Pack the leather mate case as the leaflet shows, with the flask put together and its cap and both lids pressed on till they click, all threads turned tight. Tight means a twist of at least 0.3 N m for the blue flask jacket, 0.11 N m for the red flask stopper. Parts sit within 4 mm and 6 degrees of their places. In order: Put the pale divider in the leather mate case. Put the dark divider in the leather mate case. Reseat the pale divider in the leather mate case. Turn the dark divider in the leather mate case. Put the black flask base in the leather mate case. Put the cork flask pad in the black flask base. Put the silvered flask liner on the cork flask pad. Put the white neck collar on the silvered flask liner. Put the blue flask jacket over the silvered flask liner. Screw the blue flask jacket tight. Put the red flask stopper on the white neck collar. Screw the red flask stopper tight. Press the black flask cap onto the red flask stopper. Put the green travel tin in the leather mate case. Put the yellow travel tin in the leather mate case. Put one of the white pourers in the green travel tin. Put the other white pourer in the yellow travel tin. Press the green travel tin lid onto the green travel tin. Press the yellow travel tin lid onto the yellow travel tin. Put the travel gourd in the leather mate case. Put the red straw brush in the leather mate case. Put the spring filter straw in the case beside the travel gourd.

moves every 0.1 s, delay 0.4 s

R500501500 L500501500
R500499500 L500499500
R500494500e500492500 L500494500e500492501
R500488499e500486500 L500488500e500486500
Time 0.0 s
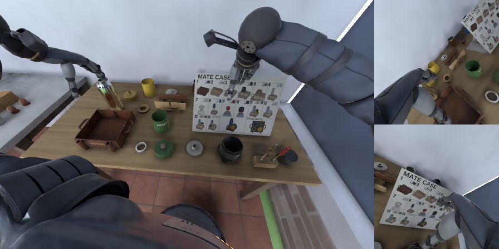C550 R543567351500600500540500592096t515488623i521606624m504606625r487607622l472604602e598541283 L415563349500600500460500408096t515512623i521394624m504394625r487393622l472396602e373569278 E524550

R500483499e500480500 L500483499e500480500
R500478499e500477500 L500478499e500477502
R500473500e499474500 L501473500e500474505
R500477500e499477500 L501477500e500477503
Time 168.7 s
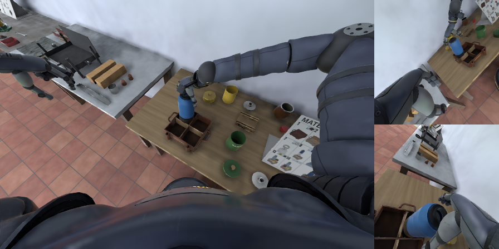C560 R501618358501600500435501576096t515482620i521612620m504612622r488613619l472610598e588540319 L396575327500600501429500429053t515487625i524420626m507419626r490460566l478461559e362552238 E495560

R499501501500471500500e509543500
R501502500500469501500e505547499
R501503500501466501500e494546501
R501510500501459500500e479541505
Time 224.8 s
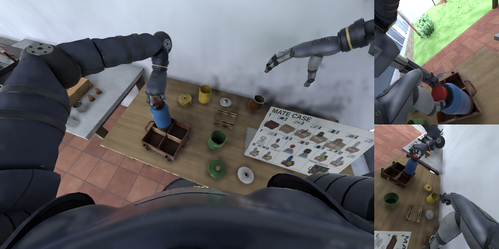C560 R590575343500600500418500558096t515480619i522613620m504614621r488615617l472609599e638547260 L467609344501600499539500592035t516479624i524429625m506429625r490457555l478459551e426546314 E495560

Lt499507500i500493500m500492500r500502504l500501504
Li500494500l500501503
Lt500503500r500502507l501502505
Lr500500504l500500503
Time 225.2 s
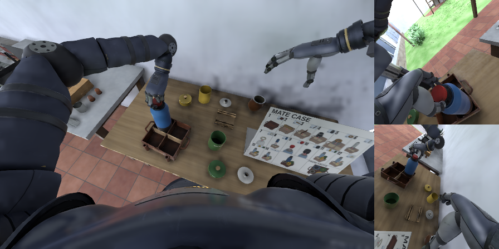C560 R590576343500600500418500558096t515480619i522613620m504614621r488615617l472609599e638547259 L467610345500600500548500588040t516482625i524426625m506427625r490457555l478459551e427546315 E495560

L500500500500496500500r500500504l500500503
L500495500500477500500
L499490500500457500500r500500502l501500502e481501495
L499490500500448500500r500500502e473498492
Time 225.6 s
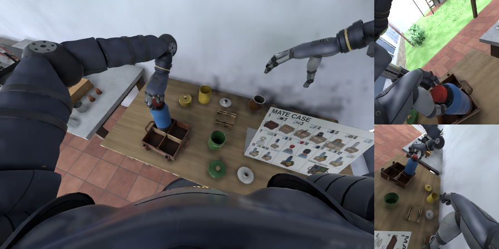C560 R590576343500600500418500558096t515480619i522613620m504614621r488615617l472609599e638547260 L467610345499600500548500588054t515488625i524419625m506419625r490459560l478460555e427546315 E495560

L499492501500446499500e466498489
L499496500500446499500r500501501l500501501e460499485
L499499499500446500500e456499480
L500500499500446500500e455497476
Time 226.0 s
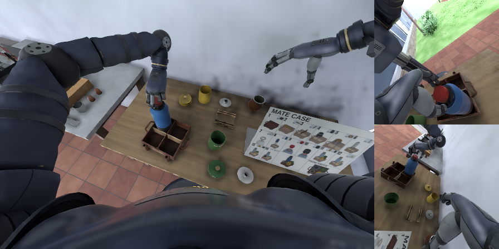C560 R590576343500600500418500558096t515480619i522613620m504614621r488615617l472609599e638547259 L467607345499600500506500600054t515488625i524419625m506419625r490459565l478460558e420546313 E495560

L500500500501446499500l501500500
L499501500501446499500e459488470
L499502499500447500500
L500501499500452500500
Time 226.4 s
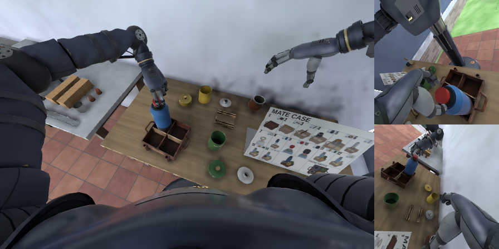C560 R590576343500600500418500558096t515480619i522613620m504614621r488615617l472609599e638547259 L467605345499600499439500579054t515488625i524419625m506419625r490460566l478461559e407546307 E495560

L501500499501457499500e485472480
L501501500501462500500
L500501500500469500500e503464492
L500501499500475500500
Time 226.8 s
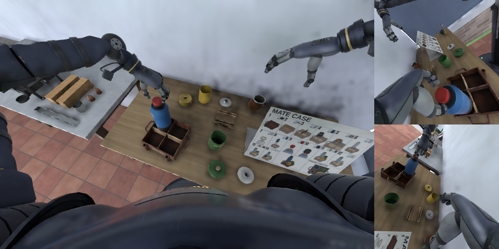C560 R590575343500600500418500558096t515480619i522613620m504614621r488615617l472609599e638547260 L467604345499600499400499510054t515488625i524419625m506419625r490460566l479461559e391541296 E495560

L500501500500477500500
L500501499500477500500e513473498
L500501499500476500500e505489499
L501501499500475500500e496507500
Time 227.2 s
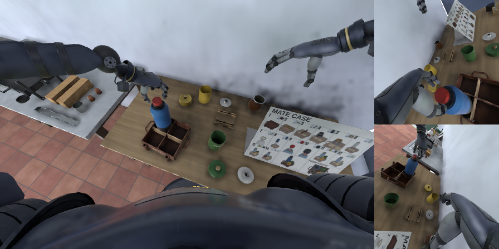C560 R590576343500600500418500558096t515480619i522613620m504614621r488615617l472609599e638547260 L467605345500600500411500454054t515488625i524419625m506419625r490460566l479461559e388528290 E495560

L500501500500474500500e493519503
L499501501500473500500
L499501502500467500500
L501501501500458500500
